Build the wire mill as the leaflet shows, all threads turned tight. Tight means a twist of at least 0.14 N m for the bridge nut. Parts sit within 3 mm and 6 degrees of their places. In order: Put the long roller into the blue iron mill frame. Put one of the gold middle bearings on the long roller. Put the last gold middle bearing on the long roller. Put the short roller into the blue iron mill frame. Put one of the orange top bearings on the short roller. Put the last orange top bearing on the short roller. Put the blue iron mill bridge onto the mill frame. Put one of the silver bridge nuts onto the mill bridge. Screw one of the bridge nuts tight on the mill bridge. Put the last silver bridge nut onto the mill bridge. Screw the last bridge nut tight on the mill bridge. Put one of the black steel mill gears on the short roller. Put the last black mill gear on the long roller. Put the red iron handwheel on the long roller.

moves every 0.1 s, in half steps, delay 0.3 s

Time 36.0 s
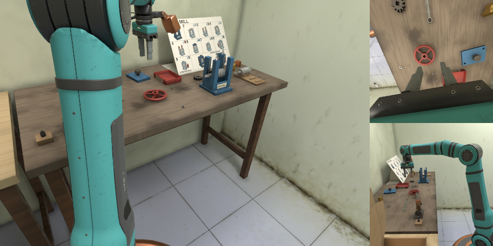C534 R468573477500600500434500575044

B522450499
B524446500
B526442500
B531438502
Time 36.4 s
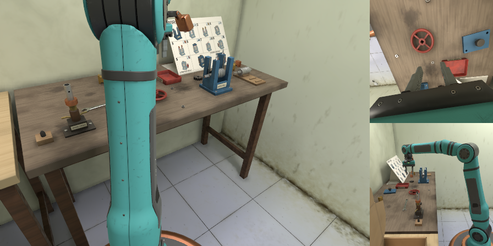C534 R484573488500600500434500575044

B532434500
B531433499
B530432499
R500496496 B530431498
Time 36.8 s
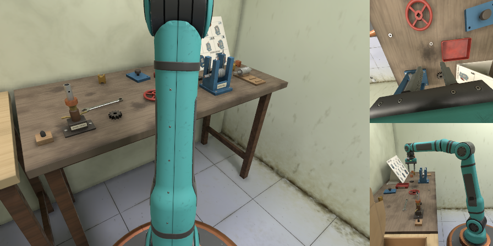C534 R506572503500600500434500575044

B531429499
B531429499
B531429499
B531431499
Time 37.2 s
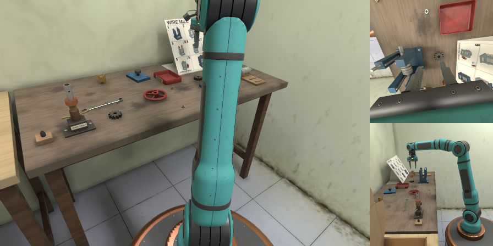C534 R531572521500600500434500575044

B531432500
B530434499
B528437499
B527440499
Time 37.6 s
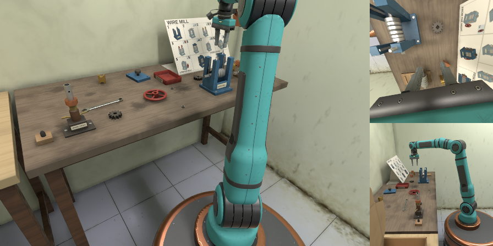C534 R558573539500600500434500575044

B525443500
B524447500
B522452500
B520457499
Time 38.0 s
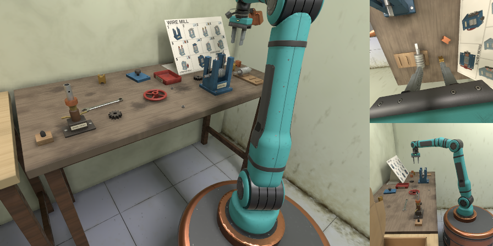C534 R581572555500600500434500575044

B517462499
B515467500
B512473500
B509479500
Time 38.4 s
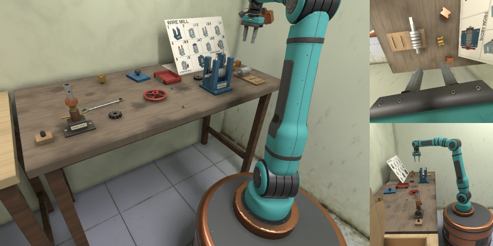C534 R599573568500600500434500575044

B506486500
B504492500
hold
hold
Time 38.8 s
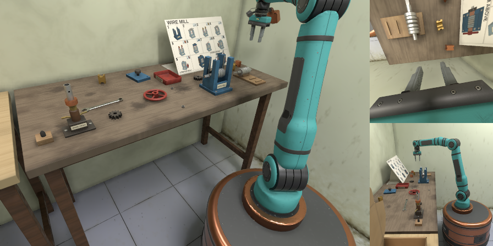C534 R609573574500600500434500575044

hold
R472504491
R442514483500498500500
R405528474500496500500
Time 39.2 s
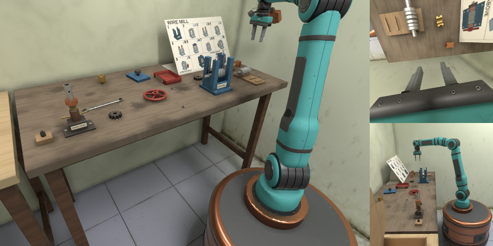C534 R610572575500600500434500575044

R383540468500494500500
R375558467
R379570467500494500500
R403584474
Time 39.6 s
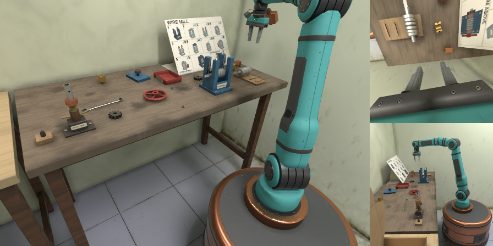C534 R600575572500600500433500575044

R432588481500496500500
R462584489
R484572494
R494546496
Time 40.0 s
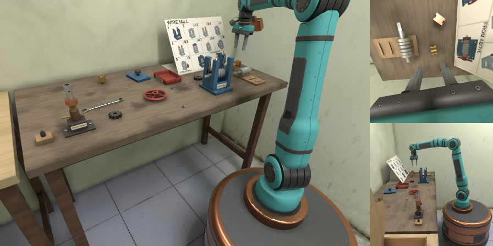C534 R582587568501600500431501573044

hold
hold
hold
hold
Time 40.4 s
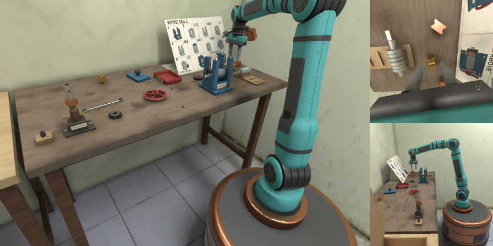C534 R579598567500600500431501572044

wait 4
R502498498
hold
hold
R504514502
R508532504502500500500
R508546504
R504548502
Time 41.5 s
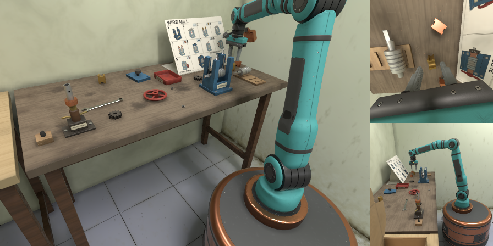C534 R579599567500600500431500572044

R502540500
R500532498
R500518498
R500508498
